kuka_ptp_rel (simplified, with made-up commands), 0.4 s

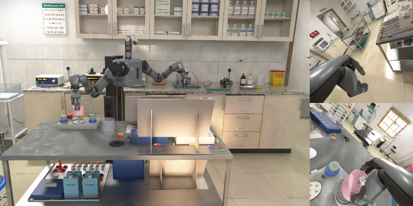R joints -43 8 82 128 58 -86 -9, 10 -646 158, 0 1 -100, 63 -77 -1, 73, tips 18 2 124, 28 91 125, 6 91 124, -14 43 56. L joints 10 57 0 130 56 -83 21, 520 286 222, 1 0 -100, -95 30 -1, 12, tips 17 -27 123, 25 -66 125, 6 -44 75, -13 -40 67. Torso joints 697. Base. Camera 1360 -2064 656, -43 87 -24, 89 45 2

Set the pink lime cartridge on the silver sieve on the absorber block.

R: PTP_REL {A1 1.47, A2 -3.16, A3 -3.34, A4 -1.96, A5 -3.38, A6 4.13, A7 -3.10}
R: GRIP(57.5)
R: SET_thumb({thumb_x -1.6, thumb_y -0.1, thumb_z 0.1})
L: GRIP(12.2)
